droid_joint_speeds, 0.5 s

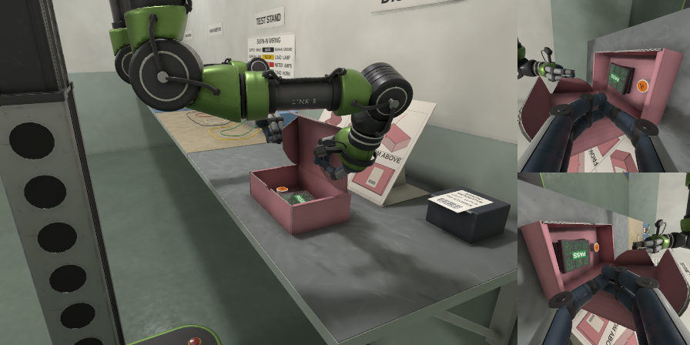R joints 20 -3 94 19 -97 -107, 427 -185 162, 2 87 -50, 1 50 87, 0, tips 0 -2 143, 12 5 146, -12 3 146. L joints -4 -4 95 20 -90 -87, 431 41 163, -1 -86 -50, 1 50 -86, 0, tips 0 2 144, 12 -4 146, -12 -4 145. Torso joints 823. Base. Camera 4 -766 403, 39 85 -35, 91 -42 -2

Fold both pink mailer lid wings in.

[0.25, 0.12, -0.14, -0.03, -0.07, -0.25, 1.00, 0.000, -0.017, 0.008, 0.000, 0.012, 0.004, 0.000, 0.014, 0.007, 0.29, 0.02, -0.02, 0.00, -0.10, -0.28, 1.00, 0.000, 0.015, 0.007, 0.000, -0.010, 0.006, 0.000, -0.012, 0.004, 0.000, 0.000, 0.000, 0.000]
